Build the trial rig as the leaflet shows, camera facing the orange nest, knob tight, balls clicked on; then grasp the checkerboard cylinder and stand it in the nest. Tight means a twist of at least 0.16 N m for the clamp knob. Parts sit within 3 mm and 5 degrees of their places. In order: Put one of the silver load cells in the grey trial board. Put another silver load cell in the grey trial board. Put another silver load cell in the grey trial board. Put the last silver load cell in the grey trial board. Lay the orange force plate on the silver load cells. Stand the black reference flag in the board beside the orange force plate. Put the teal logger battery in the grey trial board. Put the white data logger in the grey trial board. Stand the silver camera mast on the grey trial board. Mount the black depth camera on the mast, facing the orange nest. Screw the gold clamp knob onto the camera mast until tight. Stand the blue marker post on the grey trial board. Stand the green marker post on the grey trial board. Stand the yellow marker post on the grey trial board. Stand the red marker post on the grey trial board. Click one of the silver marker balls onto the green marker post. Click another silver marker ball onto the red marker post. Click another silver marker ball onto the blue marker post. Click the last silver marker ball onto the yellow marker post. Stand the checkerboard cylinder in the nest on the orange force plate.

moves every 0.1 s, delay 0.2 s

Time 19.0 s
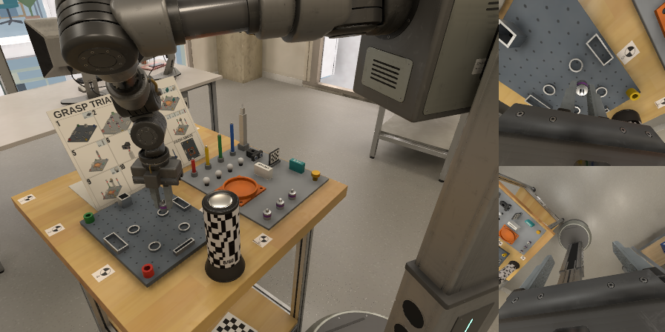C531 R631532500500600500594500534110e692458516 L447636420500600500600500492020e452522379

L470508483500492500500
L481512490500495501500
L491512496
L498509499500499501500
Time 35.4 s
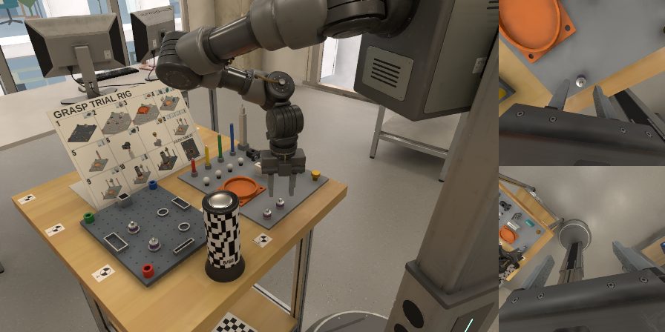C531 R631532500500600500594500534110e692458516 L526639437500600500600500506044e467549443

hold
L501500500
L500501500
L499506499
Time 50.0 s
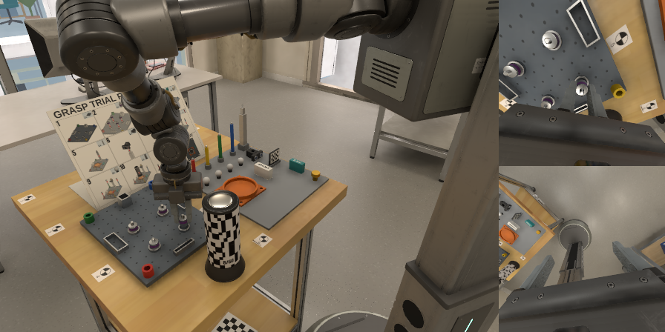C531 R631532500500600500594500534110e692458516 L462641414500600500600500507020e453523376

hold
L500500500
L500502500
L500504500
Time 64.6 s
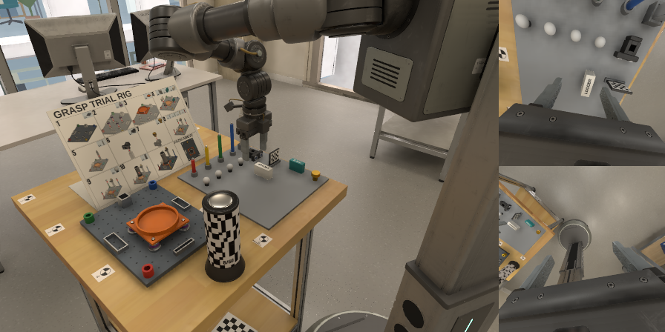C531 R631532500500600500594500534110e692458516 L513630482500600500566500575072e469536453

L522507523
L514509514
L506508506
L502505502
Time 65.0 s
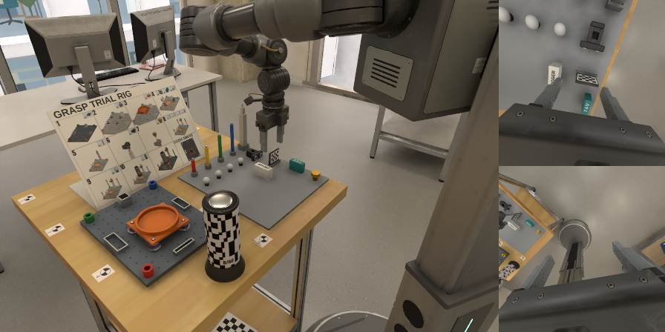C531 R631532501500600500594500534110e692458516 L524632494500600500566500575072e479538464

hold
L500501500
hold
hold
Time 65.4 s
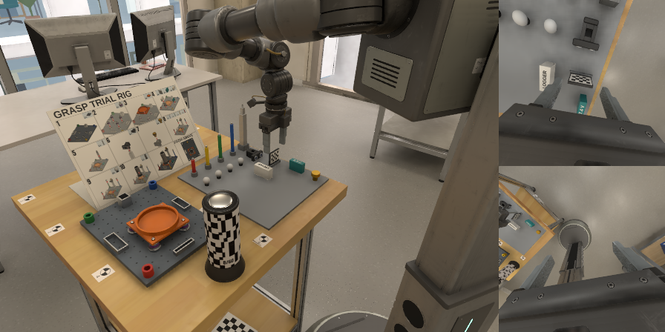C531 R631532500500600500594500534110e692458516 L525634495500600500566500575072e480539465

L500507499
L499515498
L499519498
L499517499
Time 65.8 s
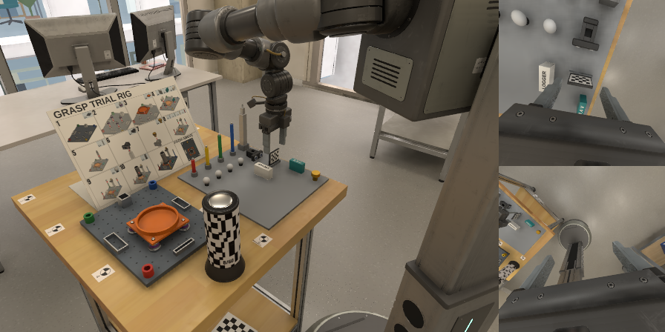C531 R631532500500600500594500534110e692458516 L525635495500600500566500575072e480540464

L500513499
L500507500
hold
hold
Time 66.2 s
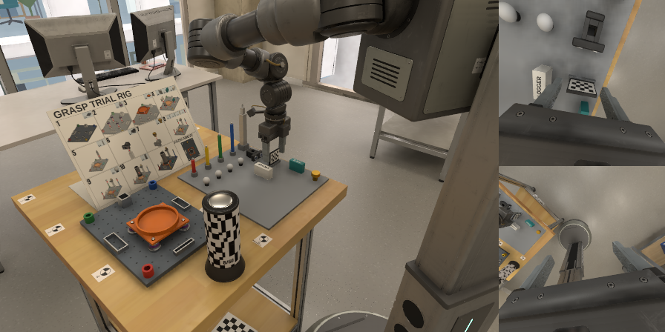C531 R631532500500600500594500534110e692458516 L525642495500600500566500575072e481545464

L500500500500499500460
L500500500500499500460
L500500500500500500460
L500500500500500500460
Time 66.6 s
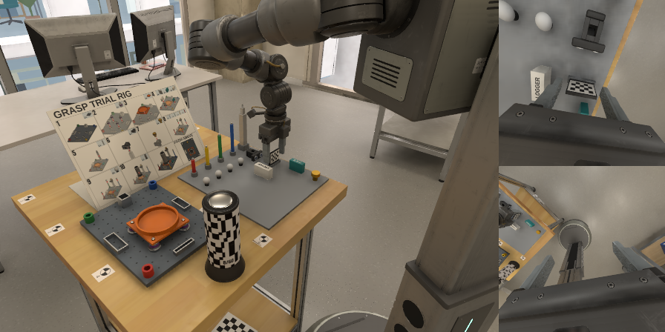C531 R631532500500600500594500534110e692458516 L525643495500600500566500575057e481545464

L500500499500500500490
L500500499500500500490
L500500500500500500490
hold
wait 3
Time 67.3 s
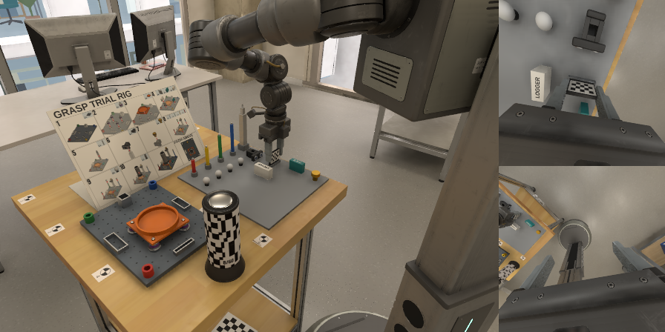C531 R631532500500600500594500534110e692458516 L525643495500600500566500575049e481545464

L500493500
L500487500
L500484500
L500484500
L500489500
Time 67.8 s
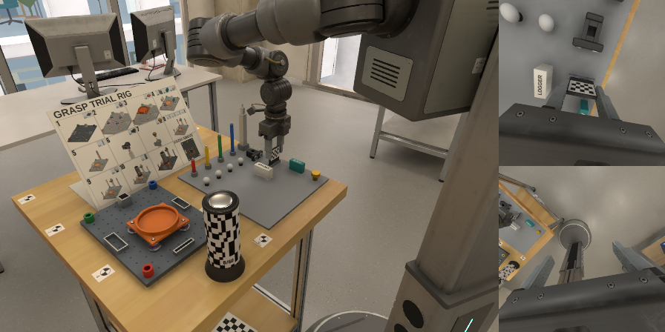C531 R631532500500600500594500534110e692458516 L525638495500600500566500575049e480543464

L500494499
hold
L500499500
hold
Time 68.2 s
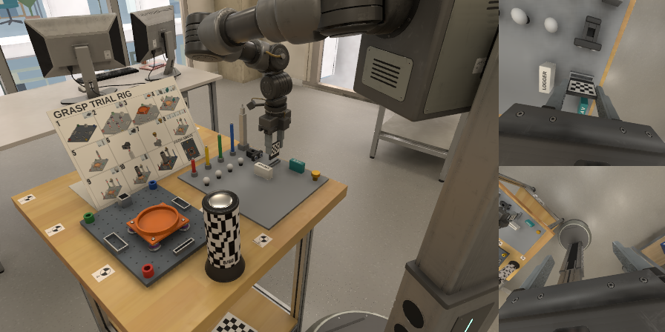C531 R631532500500600500594500534110e692458516 L525635494500600500566500575049e479541464

hold
L499494497
L496488492
L488485480
L479487466e475488475
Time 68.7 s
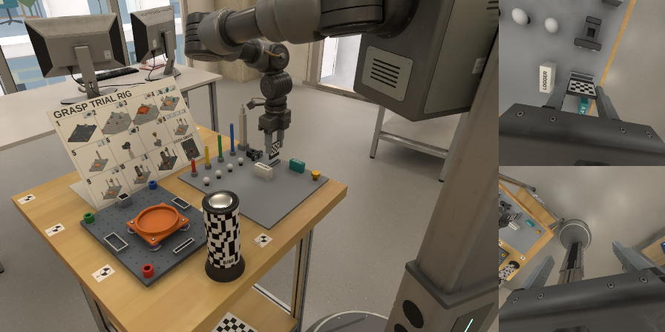C531 R631532500500600500594500534110e692458516 L525634494500600500566500575049e479540464

L474491457
L471495452
L471499450
L472500451
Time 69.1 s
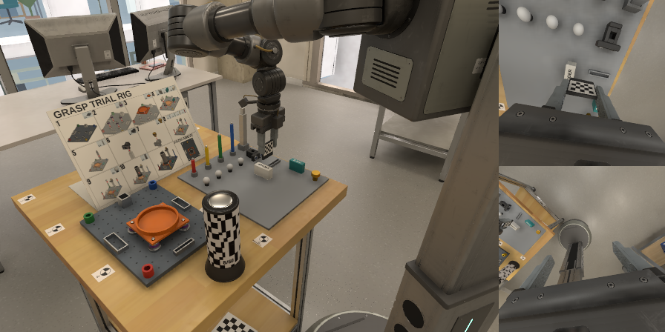C531 R631532500500600500594500534110e692458516 L517629482500600501566499575049e469536454

L472500451
L472499451
L471499451
L471499452
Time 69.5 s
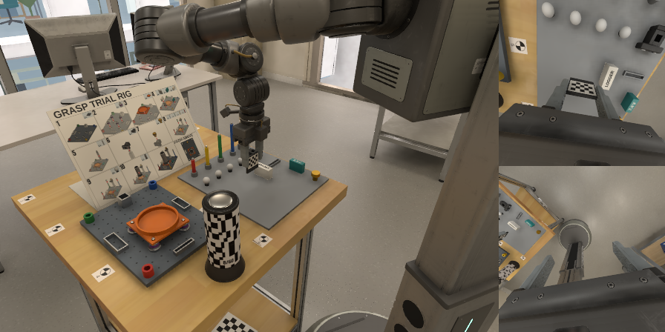C531 R631532500500600500594500534110e692458516 L503629459500600500566500575049e455534426

L471500452
L472500452
L472500451
L472499452
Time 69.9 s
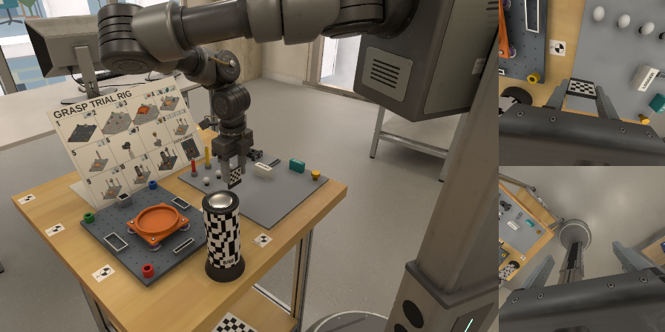C531 R631532500500600500594500534110e692458516 L493628441500600500566500575049e451531406

L471499451
L471499451
L471501451
L473503454
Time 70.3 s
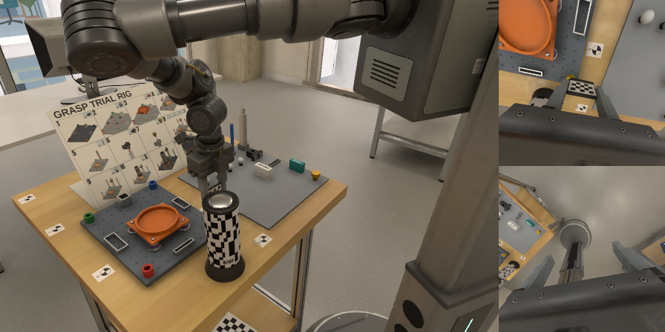C531 R631532500500600500594500534110e692458516 L480628421500600500566500575049e452523379

Re499500500 L476507460e514487467
L481511468
L489514481
L495515491
